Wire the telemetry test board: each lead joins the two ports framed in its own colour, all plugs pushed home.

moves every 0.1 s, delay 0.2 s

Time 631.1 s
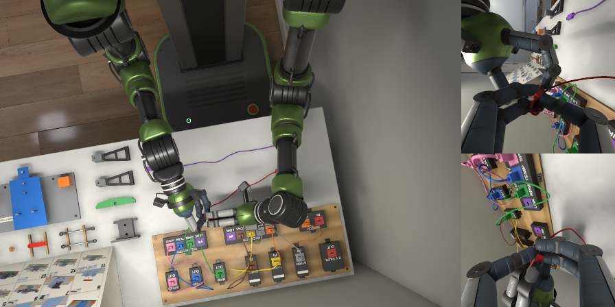C586 R479819235546576453502552586002t500490628i512506628m488512631e424824348 L480815234404525485525597501000t500508627i512491631m488502627e534817322

Rt500503499i500501500 Lt500510503i500491500m500484502
Lt500505501i500495500m500493501
Rm500493496 Lt500501501i500498501
Lm500501500
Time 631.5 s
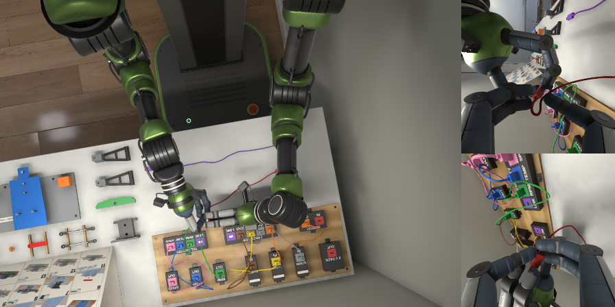C586 R479819235546576453502552586002t500490628i512506628m488512631e424824348 L480815234404525485525597501017t500518629i512484630m488484630e534817322

Lt500499500i500501500
Li500501500
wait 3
L502498499500498501500t500502500i500498500m500498500
Rt500504498i500499500m500491496 L505496496500497501500
L504494493500497501500
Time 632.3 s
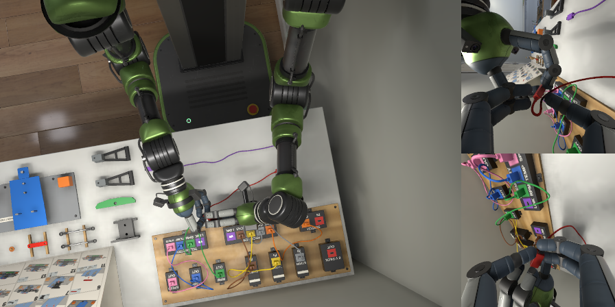C586 R479819235545576453502552586003t500490628i512507628m488512631e424824348 L480815234404525485525597501017t500518629i512483631m488483630e534817322

L501493491500498501500
L499494493
L499496495
hold
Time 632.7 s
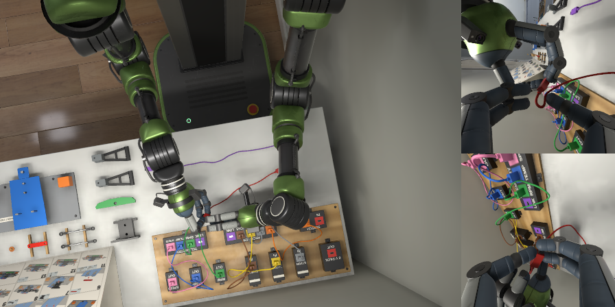C586 R479819235545576453502552586002t500490628i512506628m488512631e424824348 L481814231405524482524597502021t500520630i512482631m488482630e534817321

Rt500504499m500493496 L500498500
Rt500503499
hold
Ri500501500
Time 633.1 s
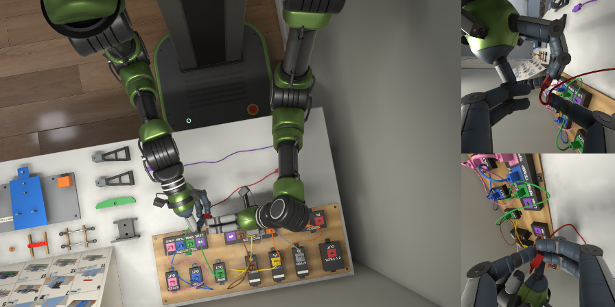C586 R479819235546576453502552586002t500489629i512506628m488512631e424824348 L481813230405524482524597502021t500520630i512482631m488482630e534816319

Rt500503499
Ri500501501m500494496
Rt500502499
Lt500499500i500501500
